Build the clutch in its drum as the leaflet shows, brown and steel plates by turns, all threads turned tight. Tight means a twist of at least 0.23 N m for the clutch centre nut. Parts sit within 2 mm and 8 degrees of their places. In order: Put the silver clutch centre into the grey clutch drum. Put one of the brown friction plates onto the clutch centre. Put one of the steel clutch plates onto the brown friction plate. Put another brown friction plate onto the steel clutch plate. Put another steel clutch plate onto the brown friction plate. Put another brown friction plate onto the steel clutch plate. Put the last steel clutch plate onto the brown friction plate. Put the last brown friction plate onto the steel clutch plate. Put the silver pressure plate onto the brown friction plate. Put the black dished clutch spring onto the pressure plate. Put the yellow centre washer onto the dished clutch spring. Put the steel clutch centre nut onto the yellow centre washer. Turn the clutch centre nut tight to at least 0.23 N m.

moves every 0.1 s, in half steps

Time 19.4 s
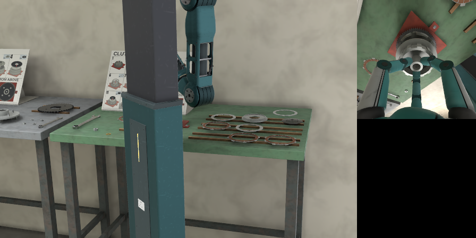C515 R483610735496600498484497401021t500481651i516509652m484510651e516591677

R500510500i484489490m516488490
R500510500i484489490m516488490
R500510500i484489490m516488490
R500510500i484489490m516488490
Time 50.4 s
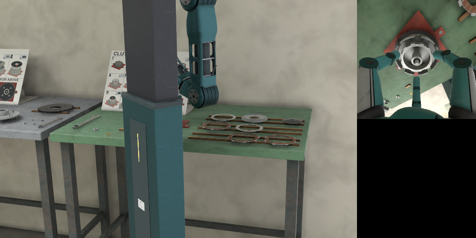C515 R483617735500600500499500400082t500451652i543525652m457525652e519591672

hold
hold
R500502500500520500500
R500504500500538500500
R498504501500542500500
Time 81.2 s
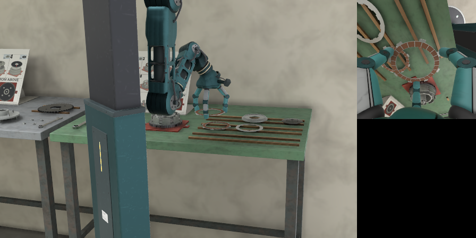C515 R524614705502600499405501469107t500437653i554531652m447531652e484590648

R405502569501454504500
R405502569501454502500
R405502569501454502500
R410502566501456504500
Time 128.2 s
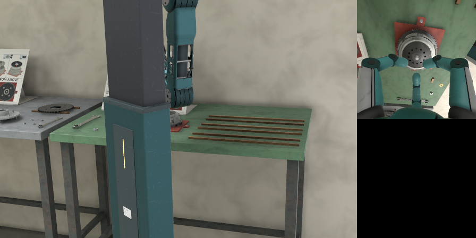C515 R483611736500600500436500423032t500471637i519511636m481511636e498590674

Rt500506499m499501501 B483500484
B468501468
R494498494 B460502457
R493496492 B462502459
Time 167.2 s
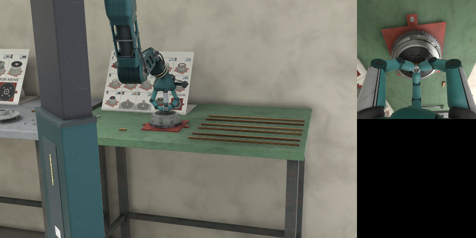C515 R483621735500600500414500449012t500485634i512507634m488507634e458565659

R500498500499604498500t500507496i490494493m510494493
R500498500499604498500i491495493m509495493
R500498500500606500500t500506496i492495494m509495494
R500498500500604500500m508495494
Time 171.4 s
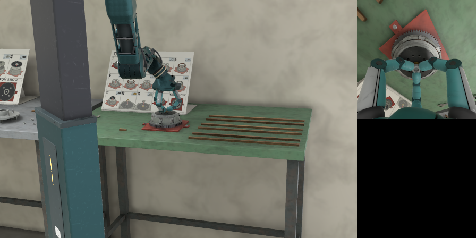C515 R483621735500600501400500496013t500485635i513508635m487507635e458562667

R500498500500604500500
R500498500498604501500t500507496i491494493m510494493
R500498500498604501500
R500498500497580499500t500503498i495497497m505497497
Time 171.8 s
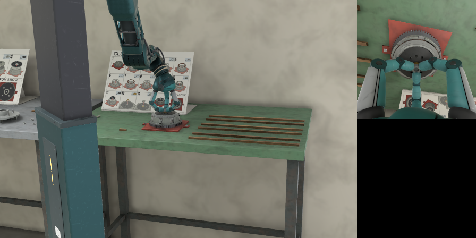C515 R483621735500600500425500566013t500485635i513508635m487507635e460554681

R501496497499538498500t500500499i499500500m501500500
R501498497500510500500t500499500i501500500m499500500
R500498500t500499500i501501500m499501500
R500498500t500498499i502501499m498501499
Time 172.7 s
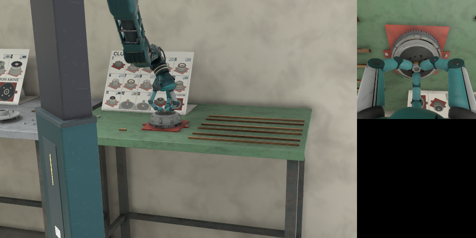C515 R483621735500600500427500568020t500481635i516509635m484509635e461552683

R499502498500406500500t500499501i502501501m498501501
R499500498500398500500t500499501i501501501m499501501
R499500498502396499500
R500500500502396499500
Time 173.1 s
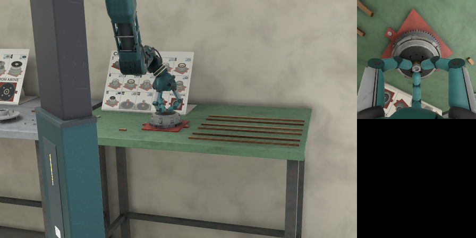C515 R483621735500600500400500500023t500480636i517510636m483510636e458561670

R500500500500396500500
R499500498500396500500
R501502497500396500500t500505500i496498500m504498500
R501500497502396499500
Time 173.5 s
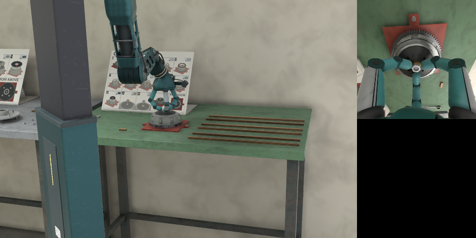C515 R483621735500600499429499429022t500481636i517510636m483510636e459566658

R502500499503420501500i496498500m504498500
R502500499503462501500t500502497i496498497m504498497
R500500500500514500500t500507494i490494492m510494492
R499502498498564501500t500509493i488493490m512493490
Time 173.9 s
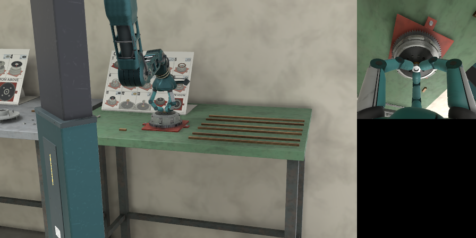C515 R483621735500600500453500412015t500484635i513508635m486508635e459567655

R498500501500594500500t500506496i492495494m508495494
R500498500500604500500t500507496i491495493m509495493
R500498500500606500500t500508495i490494492m510494492
R500498500499606498500i489493491m511493491
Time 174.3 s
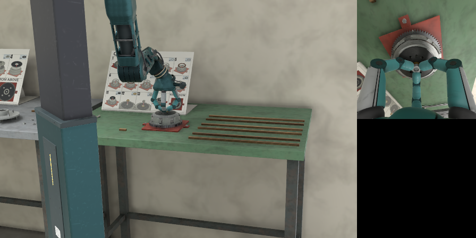C515 R483621735499600500406499467014t500485635i513508635m487508635e458564663

R500498500499604498500i489494492
R500498500500604500500m511494492
R500498500500604500500
R500498500498604501500
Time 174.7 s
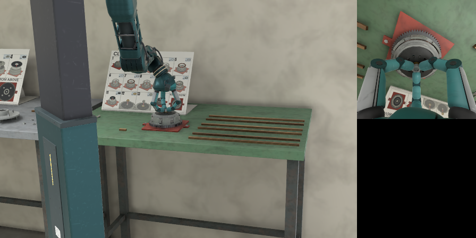C515 R483621735500600501410500544014t500485635i513508635m487508635e459556677

R502498499497580499500t500504498i495497497m505497497
R501498497499538498500t500499500i499500500m501500500
R499498498500510500500i501500500m499500500
Rt500498500i501501500m498501500
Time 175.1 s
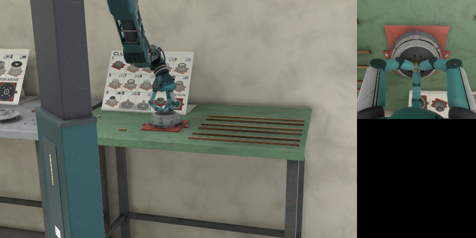C515 R483621735501600500432500573016t500483636i514508635m486508636e461551683

Rt500498499i502501499m498501499
hold
R501500502t500499500i501501500
hold
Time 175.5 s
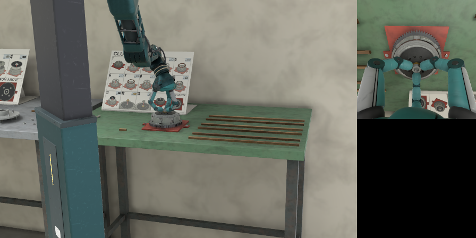C515 R483621735500600500432500573019t500482635i515509635m484509635e461551684

R500500500500476500500t500499501i501501501m499501501
R500500500500434500500t500499501
R500500500500406500500t500499501i502501501
R499500498500398500500m499501501
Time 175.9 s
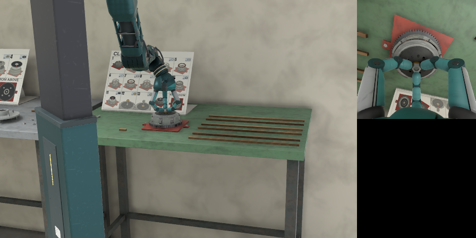C515 R483621735500600500408500539022t500481636i516510636m483510636e459556677

R499500498502396499500
R499500498502396499500t500499500
R499500498500396500500
R501500497500396500500
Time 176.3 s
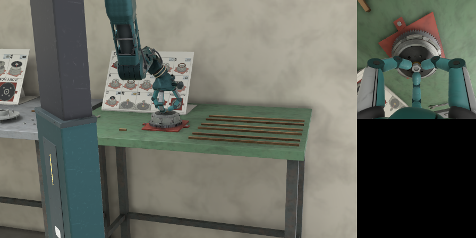C515 R483621735500600499408500462023t500480636i517510636m483510636e458564663

R502500499502396499500t500505500i496498500m504498500
R500502500503396501500
R502500499502420499500t500505500m504498500
R502500499502462499500t500501498i497499498m503499498
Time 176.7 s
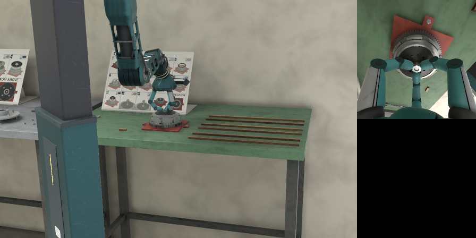C515 R483621735501600500456500410017t500483637i515509636m485508637e459567655

R500500500500514500500t500506495i491495493m509495493
R499502498499564503500t500509493i487493490m513492489
R499500498499594503500t500506496i491495494m510494493
R500498500500604500500t500506496i491495494
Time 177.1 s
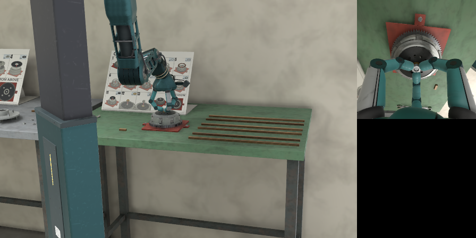C515 R483621735499600500426499433014t500484635i513508635m487508635e459566658

R500498500499606498500t500507495i490494493m511494492
R500498500499606498500t500508494i488493491m512493490
R500498500499604498500t500509494
R500498500500604500500
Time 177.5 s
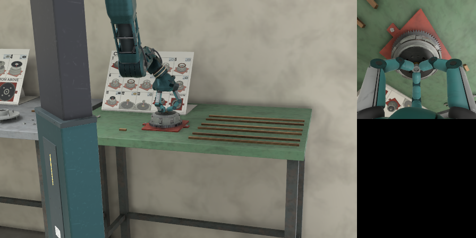C515 R483621735500600500400500506014t500485635i513508635m487508635e458560670

R500498500500604500500t500508495m512493491
R500498500500604500500
R500496500500580500500i489494492m511493491
R502496499499538498500
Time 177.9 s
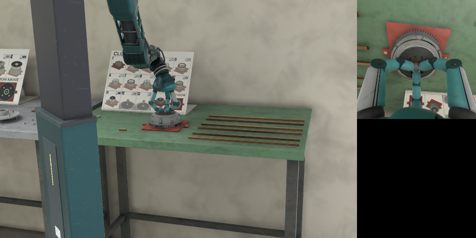C515 R483622735500600500429500570013t500485635i513508635m487507635e461552683

Rt500506496i492495494m508495493
R499496498500500500500t500504497i493496496m506496495
Ri494497496m506497495
Rt500502499i497498498m503498498
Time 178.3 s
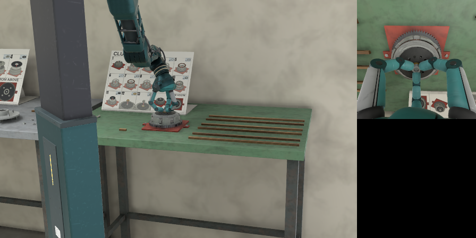C515 R483622735500600500432500573014t500485635i513508635m487508635e461551684

Rt500500501i499500500m501500500
Rt500499500i501500500m500500499
Rt500498499i501501499m499500499
R500500500t500498499i502501499m499501499
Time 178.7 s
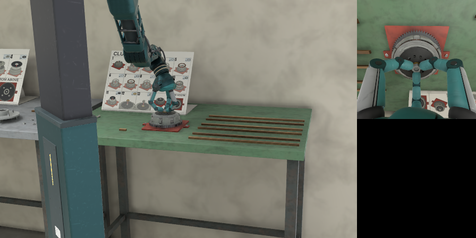C515 R483621735501600500432500573017t500483635i514508635m485509636e461551684

hold
Rt500499500
Rt500499500m499501500
R500500500500476500500t500499501i501501501m498501501
R500500500500434500500t500499501
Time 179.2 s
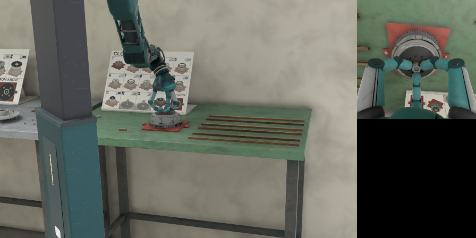C515 R483621735500600500422500563021t500481635i516509635m484509636e461552683

R499500498500406500500t500499501i501501502
R499500498500398500500
R499500498500396500500
R499500498500396500500
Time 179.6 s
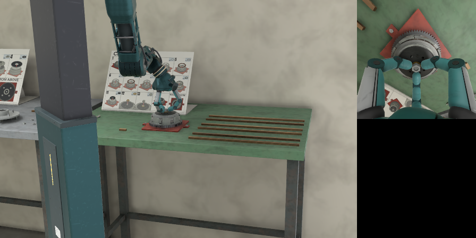C515 R483621735500600499400500490023t500480636i517510637m483510636e458561670

R502500499502396499500
R502500499502396499500
R499500498500396500500t500505500i496497500m504498500
R499500498501396502500
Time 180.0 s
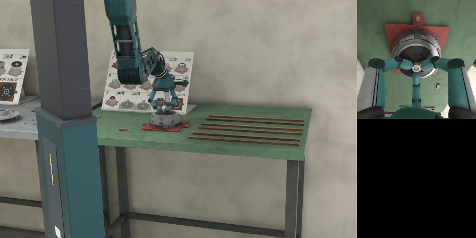C515 R483621735500600499437500422019t500482636i515509637m485509636e458566658

R502500499503420501500t500502500i498499499m502499500
R502502499502462499500t500502497i496498496m503498497
R500502500500514500500t500507494i490494491m509495492
R499502498498564501500t500509493i488493490m512493490
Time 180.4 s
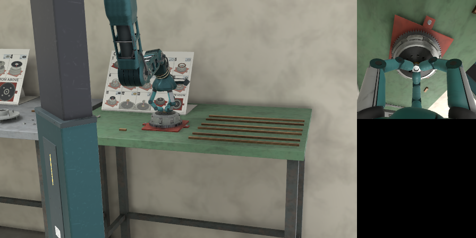C515 R483621735500600500448500415014t500484635i513508634m486508634e459567655

R500500500500594500500t500508496i490494493m510494493
R500500500500604500500t500509495i488493492m512493492
R500498500500606500500t500510493i487492490m514492489
R500500500499606498500
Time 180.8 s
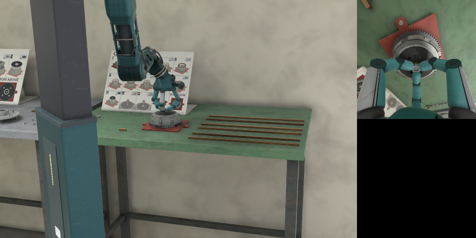C515 R483621735500600500403500476014t500484635i513507635m486508635e458564663

R501500502499606498500t500510493i488493490m513492489
R501500502500604500500t500509494i488493491m513492490
R500500500500604500500i489494492m512493491
R500498500498604501500t500508494
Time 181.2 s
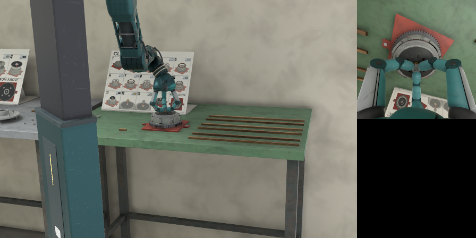C515 R483621735501600501415500552014t500484635i513507635m486508635e459556677

R502498499498580501500t500504497i494497496m506496496
R502498499498538501500t500500499i499500500m501500500
R502498499500510500500t500499500i501500500m499500500
Rt500498500i502501500m498501500
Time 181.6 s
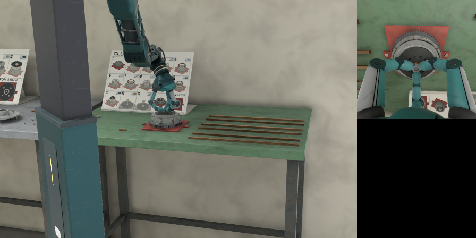C515 R483621735501600500432501573016t500483635i514508635m485508635e461551684

Rt500497500
Rm499501499
Ri501501500
hold
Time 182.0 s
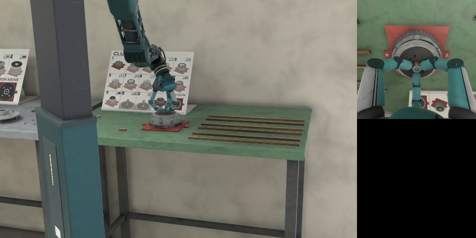C515 R483621735500600500432500573020t500481635i515509635m484509635e461551684

R498500501500476500500
R498500501500434500500t500500501m500500501
R499500498500406500500t500499501i501501501m499501501
R501500497500398500500i502501501m499501501
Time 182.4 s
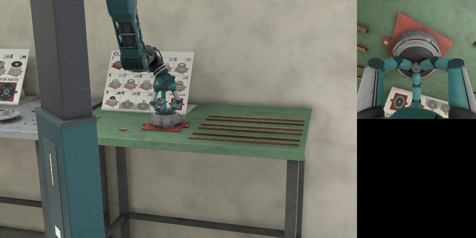C515 R483621735500600500405500530021t500480636i516509635m484509635e459556677

R499500498502396499500m499501501
R499500498502396499500t500500501
R499500498500396500500
R500502500500396500500
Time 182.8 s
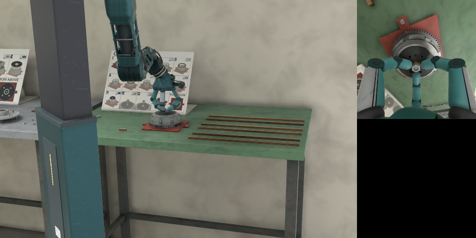C515 R483621735500600499412500453023t500480637i517510636m483510636e458564663

R502502499500396500500t500505500i496498501m504498501
R501500497501396502500
R502498499503420501500t500504500i496498500m504498500
R502500499502462499500t500502498i497498497m503498497
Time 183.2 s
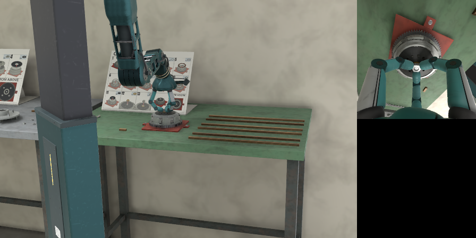C515 R483621735500600500458500409015t500484637i514508637m486508637e460566655

R500500500500514500500t500505496i493496494m507496494
R497502499500564500500t500507494i491495492m509495492
R498500501500594500500t500506496i493496495m508495494
R500498500500604500500t500507496i492495495m509495494
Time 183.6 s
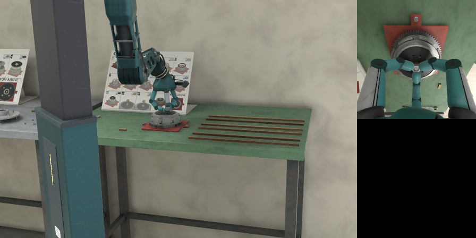C515 R483621735500600500420500440012t500485635i512507634m487507635e458566658

R500498500500606500500
R500498500499606498500
R500498500499606498500
R500498500500606500500i493496496m508495495
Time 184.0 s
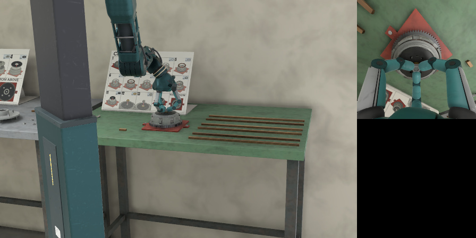C515 R483621735500600501401500516012t500485635i512507635m487507635e458560670

R500498500500604500500t500506497i494496497m507496496
R500498500498604501500t500505497i494497497
R500498500498580501500t500503499i497498499m503498498
R500498500499538498500t500500499i500500499m500500499
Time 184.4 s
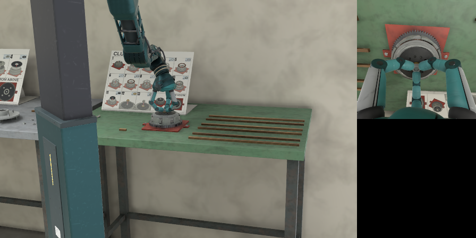C515 R483621735500600500431500572013t500485636i512507636m487507636e461552683

Rt500499499i501500499
R500498500500500500500t500498499i501501499m499501499
Rt500498500i502501500m498501500
Rt500497500i502501500m498501500
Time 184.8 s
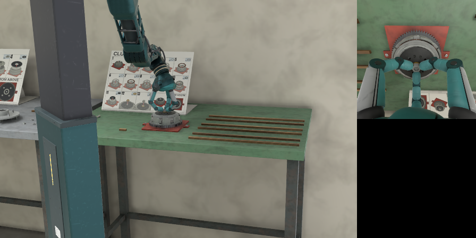C515 R483621735501600500432500573017t500483635i514508635m485509636e461551684

Ri502501500m498501500
Ri502501500m498501500
R500500500500476500500t500499501i502501501
R500502500500434500500t500499501m499501501
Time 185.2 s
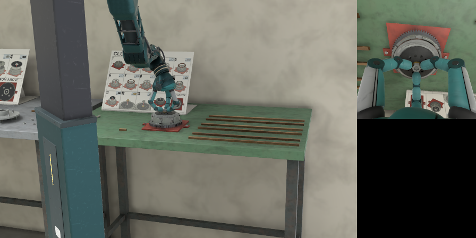C515 R483621735500600500422500563022t500480636i516509636m483510636e461552683

R499502498500406500500
R499500498500398500500
R499500498500396500500
R499500498500396500500
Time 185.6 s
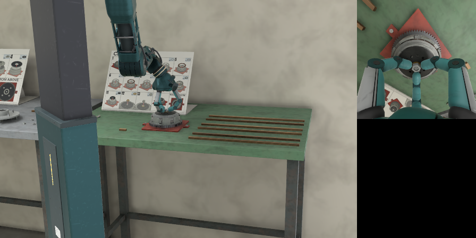C515 R483621735500600499400500490023t500480636i517510636m483510636e458561670

R499500498500396500500
R502500499502396499500
R502500499503396501500t500505500i496498500m504498500
R499500498501396502500
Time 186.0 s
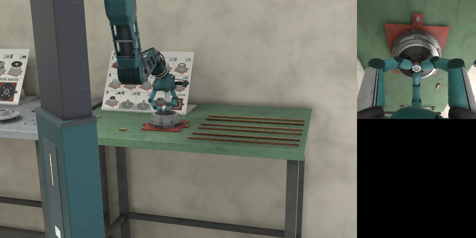C515 R483621735500600499437499423019t500482637i515509636m484509637e459566658

R502500499502420499500t500502500i499499500m502499500
R502500499502462499500t500503498i496498497m504498497
R500500500500514500500t500507494i490494492m510494492
R499502498498564501500t500509493i488493491m512493490
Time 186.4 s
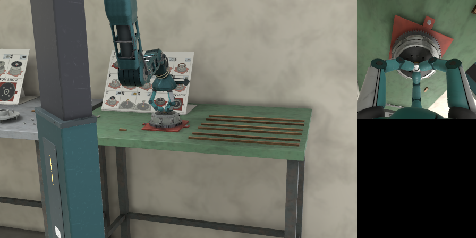C515 R483621735500600500448500415013t500485635i513507634m487507635e459566655

R498502501500594500500t500505496i493496495m508496494
R500500500500604500500t500506496i492495495m508495494
R500500500500606500500i491495494m509495493
R500500500499606498500t500507495i490494493m510494492
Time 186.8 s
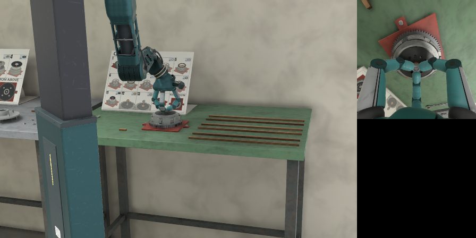C515 R483621735500600500403500476012t500485635i512507634m487507635e458564664

R500500500499604498500t500507496i491495494m509494493
R500500500500604500500t500506496
R500500500500604500500i492495494m509495494
R500500500498604501500m508495494
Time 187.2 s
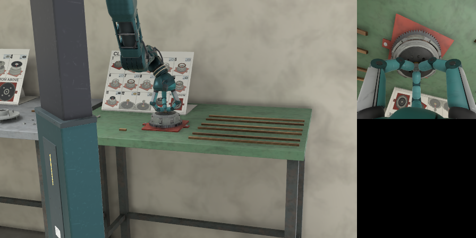C515 R483621735500600501415500552012t500485635i512507634m487507635e459556677

R502500499498580501500
R502498499500538500500i493496495
R502498499500510500500
hold
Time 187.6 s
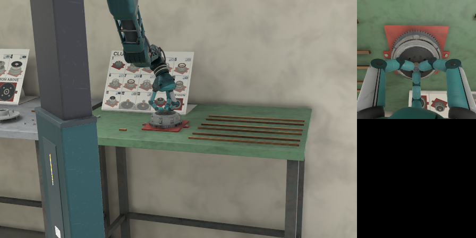C515 R483621735500600500432500573012t500485635i512507634m487507635e461551684

hold
Rt500503498i496498497m504498497
Rt500499500i499500500m501500500
Ri501500500m499500500
Rt500498500i502501500m498501500
Rt500498500i502501500m498501500
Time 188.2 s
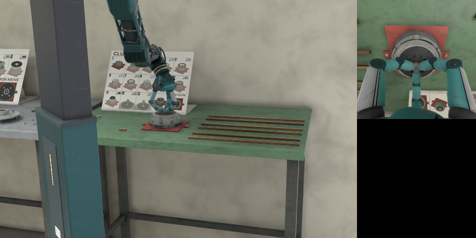C515 R483621735500600500432500573015t500484635i513508635m486508635e462551684

Rt500497500i502501500m498501500
Rt500498500
Ri502501500m498501500
R500500500500476500500t500499501i502501501m498501501
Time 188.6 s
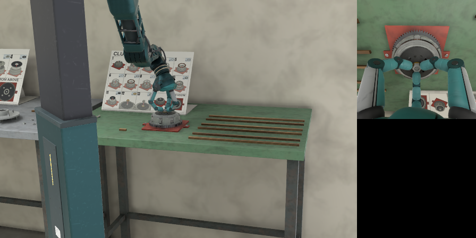C515 R483621735500600500432500573019t500481635i515509635m484509635e462551684

R500500500500434500500
R497502499500406500500t500499501i501501501
R499500498502398499500
R499500498502396499500
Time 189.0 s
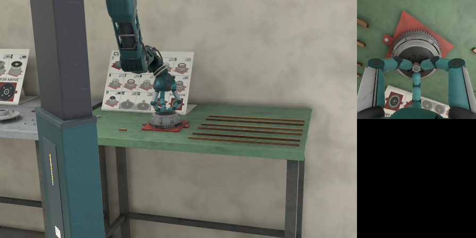C515 R483621735500600500402500520022t500480636i517510636m483510636e458559673

R499500498500396500500
R500500500500396500500i501500501
R502500499502396499500
R501502497502396499500t500505500i496498500m504498500
